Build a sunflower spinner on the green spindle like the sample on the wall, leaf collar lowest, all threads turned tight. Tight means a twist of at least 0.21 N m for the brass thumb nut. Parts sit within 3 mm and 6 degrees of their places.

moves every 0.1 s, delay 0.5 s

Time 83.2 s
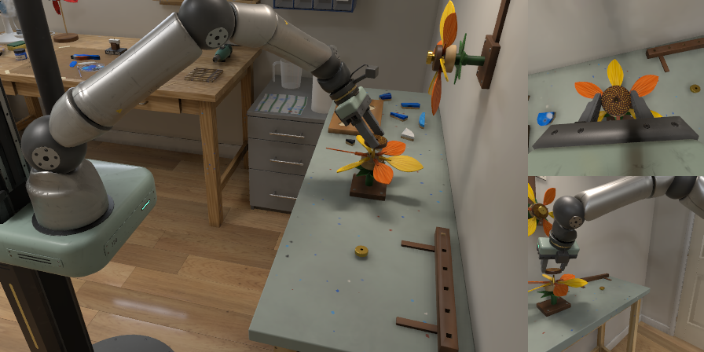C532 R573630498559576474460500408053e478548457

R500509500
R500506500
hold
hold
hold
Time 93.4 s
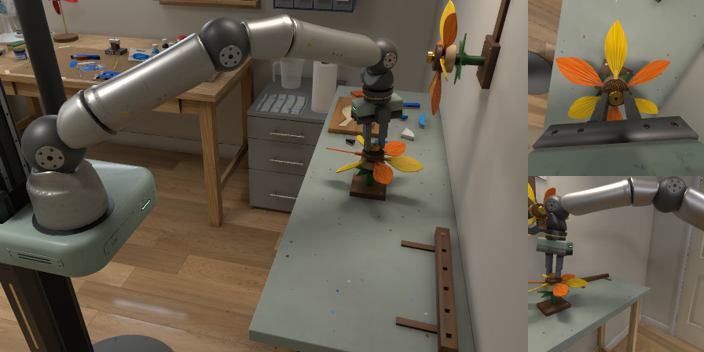C532 R571635499507600502599493510027e484561465

R500500500501508500500
hold
hold
R500500500500500500510
hold
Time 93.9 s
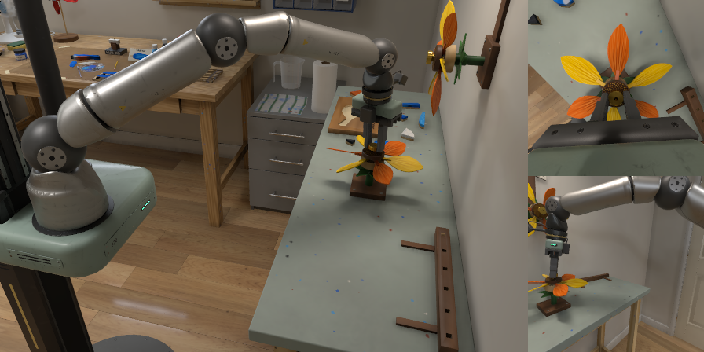C532 R571635499508600503565497424027e482560469

hold
hold
R500499500499490500500
R500499500498473499500
R500499500497459499500
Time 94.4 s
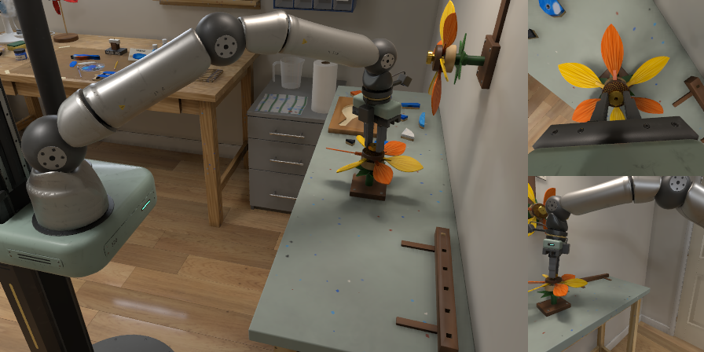C532 R571635499508600503559497420037e482560469

R500499500496450499500
R500500500495446499500
R500500500495445498500e504502489
R500500500496444498500
R500500499496444499500
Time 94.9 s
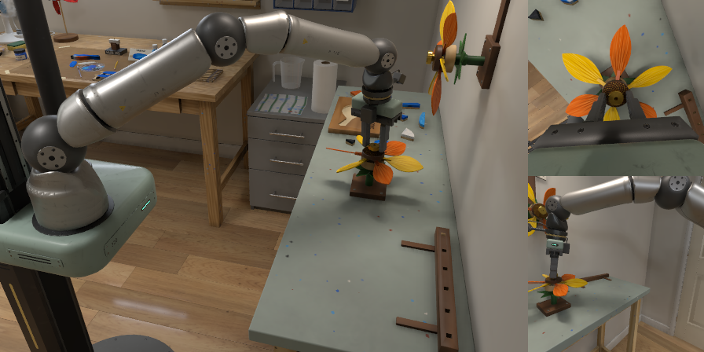C532 R571635499508600503579495439037e482560468

R500500500495444499500
R500500501495444498500
R500500500496445498500
R500500499496445499500
R500501500495444499500
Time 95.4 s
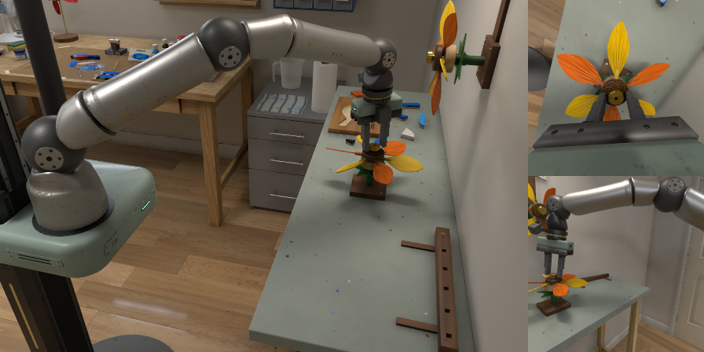C532 R571635498508600503593491537037e484561463

R500501500495444499500
R500500500495444498500
R500499500496444498500e504504490
R500499500495445499500
R500501500495445499500
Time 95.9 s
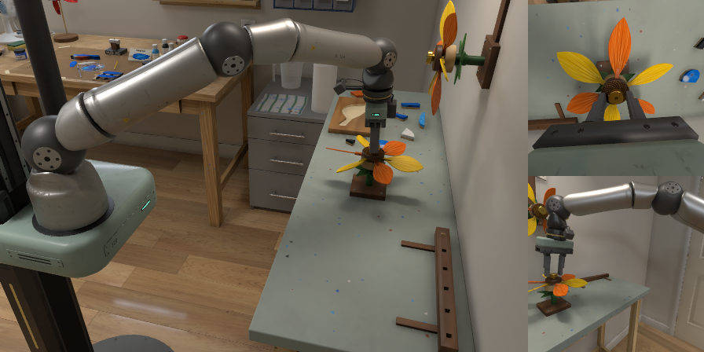C532 R571635498508600503512496599037e486562459

R500501501496444498500
R500500499496444498500
R500500500495444498500
R500500500495444499500
R500500500495445499500e504508493
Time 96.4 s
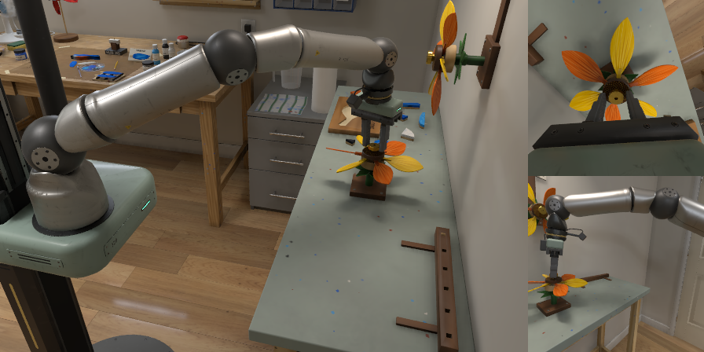C532 R572635499508600502419505559037e487564455

R500500500496445498500
R500500500496444498500
R500500500495444498500
R500500500495448499500
R500500500496453499500
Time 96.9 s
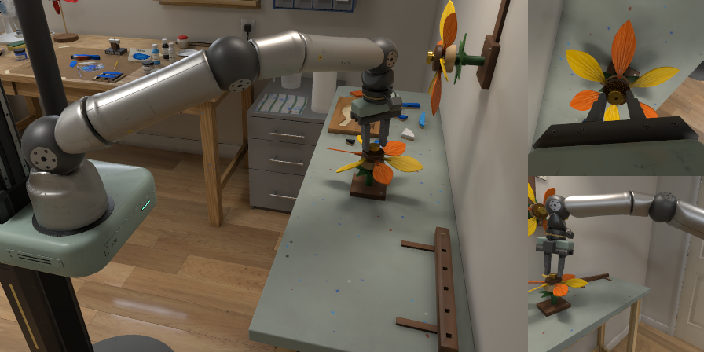C532 R571635499508600503410508458037e489567452

R500500500498466499500
R500500499499485500500
R500500500
R500501501500500500500
hold
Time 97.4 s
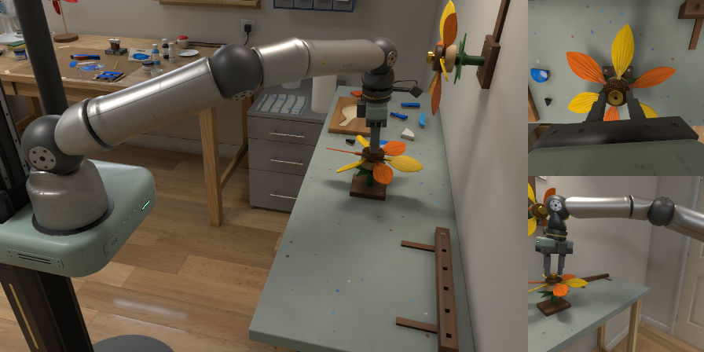C532 R571635499508600502490503401037e490569449

R500500500500500500464
hold
hold
hold
R500500500501510500500
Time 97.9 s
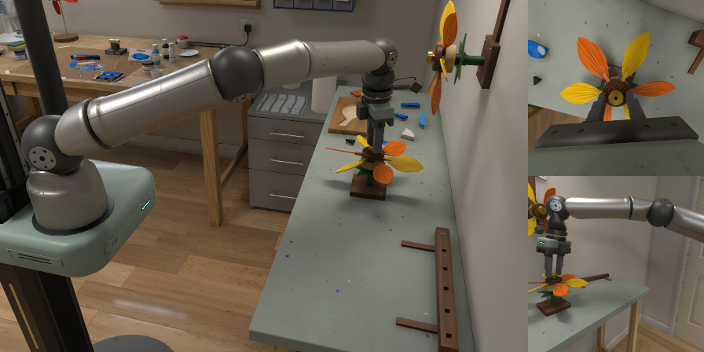C532 R571635498508600503512502401037e490570449

R500500500502527500500
R500500500503541501500e499498501
R500500500505550501500
R500500500506554501500
R500500500506556501500
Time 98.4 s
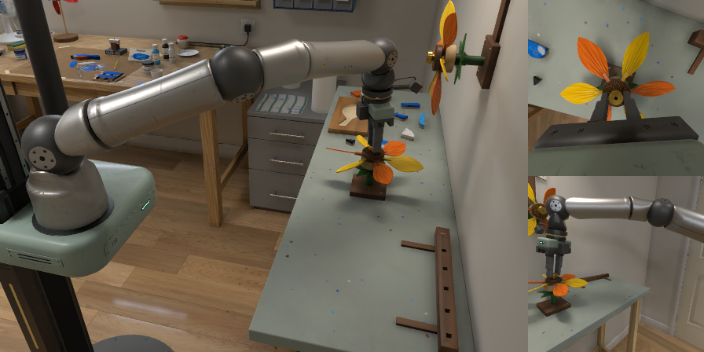C532 R571635499508600503510502401026e490570449

R500500500506556501500
R500500500506556500500
R500500500505556500500
R500500500505556501500e497496502
R500500500505556501500
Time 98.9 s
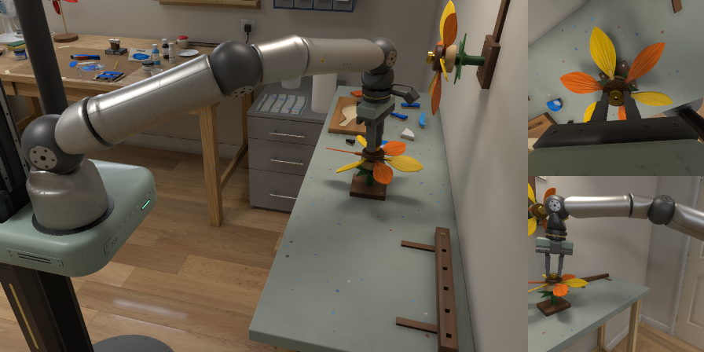C532 R571635499508600501431506428027e490568451

R500500500505556501500
R500500500504556501500
R500500500504556501500
R500499500505556501500
R500499500505555502500
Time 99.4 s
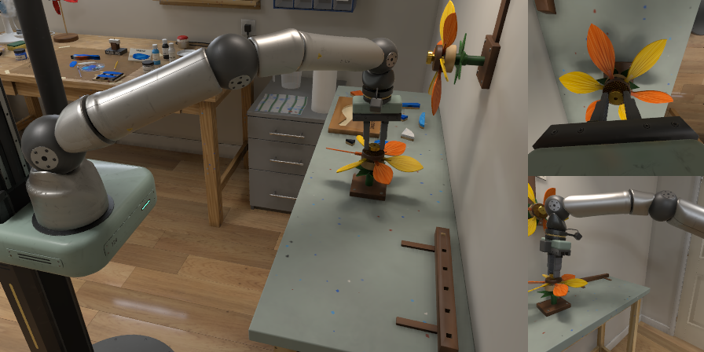C532 R571635499508600503404507526027e488566454

R500500500505556502500
R500500500506556501500e498496503
R500500500506556501500
R500500500506556501500
R500500501506556501500
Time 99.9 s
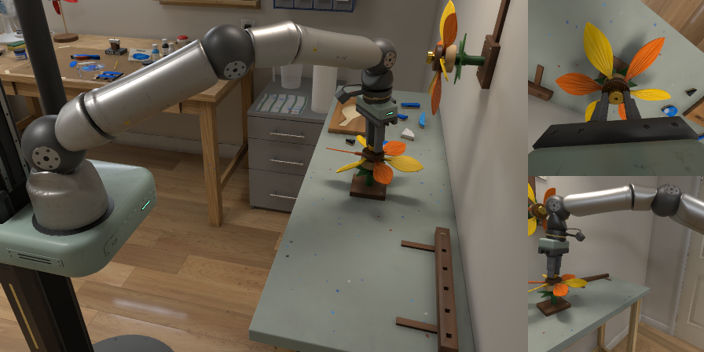C532 R571635499509600502476500597027e486563457

R500500500506556500500
R500500500506556500500
R500500500505555500500
R500500500505555500500e497496504
R500500500505556500500
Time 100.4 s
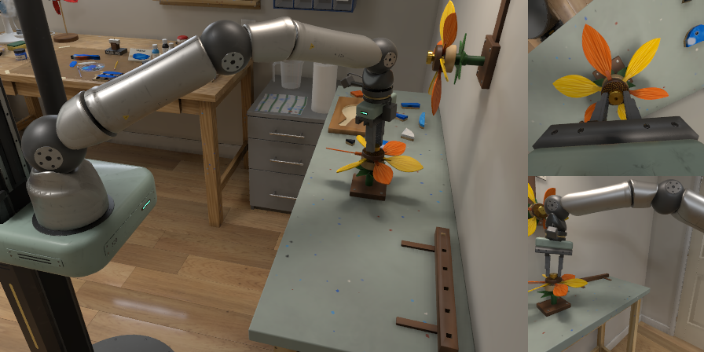C532 R571635499508600501573494568027e485562462

R500500500505553501500
R500500500504547501500
R500500500502534501500
R500500500501516501500
hold
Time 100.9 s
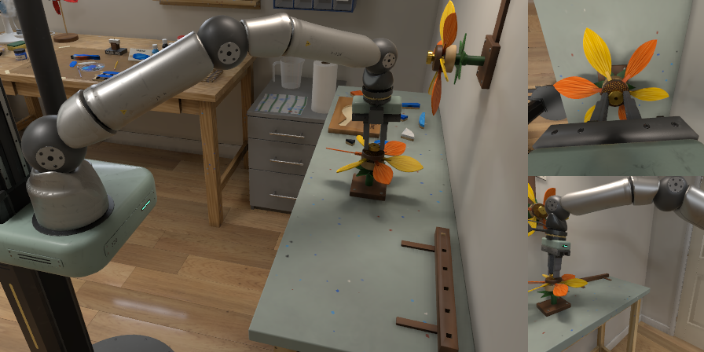C532 R571635499508600503595493469027e484561466

hold
R500500500500499500510
hold
R500500500500500500500
hold
